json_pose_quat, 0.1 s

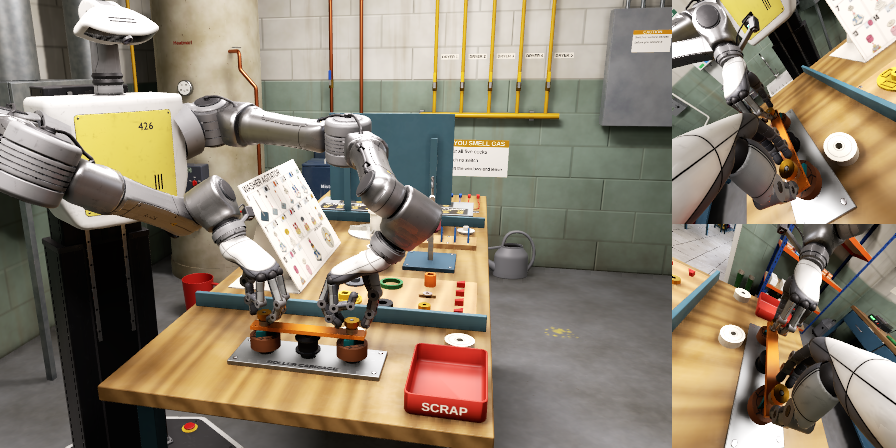R 524 54 874, -1 1 -100, 99 13 -1, 34, tips 14 26 134, 26 75 135, 6 76 135, -11 43 71. L 668 146 873, 1 -2 -100, 83 55 0, 33, tips 15 -26 134, 26 -75 135, 7 -75 135, -11 -43 71. Base. Camera 1366 -557 1324, -70 67 -26, 69 72 -1
{"right": {"position": [0.524, 0.054, 0.874], "rotation": [0.007, -0.658, -0.753, -0.002], "gripper": 0.034, "thumb": [0.014, 0.026, 0.134], "index": [0.026, 0.075, 0.135], "middle": [0.006, 0.076, 0.135], "ring": [-0.011, 0.043, 0.071]}, "left": {"position": [0.668, 0.146, 0.873], "rotation": [0.007, 0.472, 0.882, -0.006], "gripper": 0.033, "thumb": [0.015, -0.026, 0.134], "index": [0.026, -0.075, 0.135], "middle": [0.007, -0.075, 0.135], "ring": [-0.011, -0.043, 0.071]}, "base": [0.000, 0.000, 0.000]}

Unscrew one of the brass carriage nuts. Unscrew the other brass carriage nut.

{"right": {"position": [0.523, 0.055, 0.873], "rotation": [0.001, -0.806, -0.592, 0.003], "gripper": 0.021, "thumb": [0.015, 0.034, 0.134], "index": [0.026, 0.068, 0.135], "middle": [0.006, 0.068, 0.135]}, "left": {"position": [0.669, 0.146, 0.872], "rotation": [0.001, 0.655, 0.756, 0.000], "gripper": 0.023, "thumb": [0.016, -0.034, 0.134], "index": [0.025, -0.071, 0.135], "middle": [0.007, -0.071, 0.135]}}
